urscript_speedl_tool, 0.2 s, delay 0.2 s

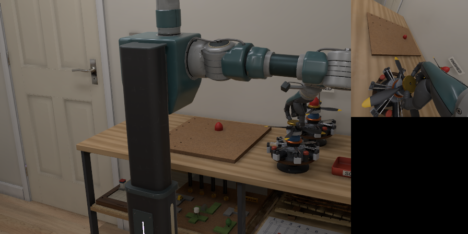R 401 530 1516, 0 100 0, -25 0 97, 27, tips 17 18 107, 16 76 107, 6 45 62, -10 43 56, -22 42 51. Base. Camera 695, -1 30 95, 100 5 0

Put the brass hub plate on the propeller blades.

speedl(in_tool([0.000, 0.000, 0.025, 0.00, 0.00, 0.00]), a=5)
rq_move(224)
set_thumb([-0.008, 0.004, -0.005])
set_index([0.000, 0.000, 0.000])
set_middle([0.000, 0.000, 0.000])
set_ring([0.000, 0.000, 0.000])
set_little([0.000, 0.000, 0.000])
set_base([0.000, 0.000, 0.00])
